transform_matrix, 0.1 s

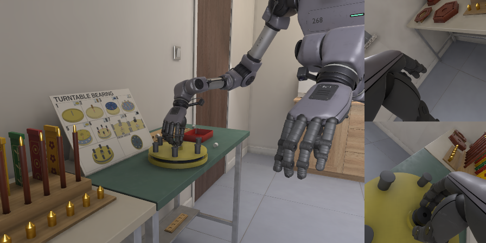R 418 -415 74, -2 0 -100, 87 50 -2, 36, tips 15 23 124, 23 74 125, 5 75 126, -13 68 122, -33 69 109. L 602 193 204, 0 0 -100, -100 0 0, 96, tips 15 12 123, 26 -105 124, 5 -106 125, -16 -106 122, -40 -102 103. Base. Camera 1047 419 360, -60 -77 -19, -79 61 1
right matrix: -0.499 0.867 -0.017 0.418 0.867 0.499 -0.005 -0.415 0.004 -0.017 -1.000 0.074; gripper: 0.036; thumb: 0.015 0.023 0.124; index: 0.023 0.074 0.125; middle: 0.005 0.075 0.126; ring: -0.013 0.068 0.122; little: -0.033 0.069 0.109
left matrix: 0.000 -1.000 -0.002 0.602 -1.000 0.000 -0.002 0.193 0.002 0.002 -1.000 0.204; gripper: 0.096; thumb: 0.015 0.012 0.123; index: 0.026 -0.105 0.124; middle: 0.005 -0.106 0.125; ring: -0.016 -0.106 0.122; little: -0.040 -0.102 0.103
base: 0.000 0.000 0.000

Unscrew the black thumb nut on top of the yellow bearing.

right matrix: -0.019 1.000 -0.005 0.420 1.000 0.019 0.002 -0.412 0.002 -0.005 -1.000 0.075; thumb: 0.016 0.022 0.124; index: 0.023 0.072 0.126; middle: 0.005 0.074 0.126; ring: -0.013 0.073 0.122; little: -0.034 0.072 0.109
left matrix: 0.001 -1.000 0.000 0.603 -1.000 -0.001 -0.001 0.194 0.001 0.000 -1.000 0.204
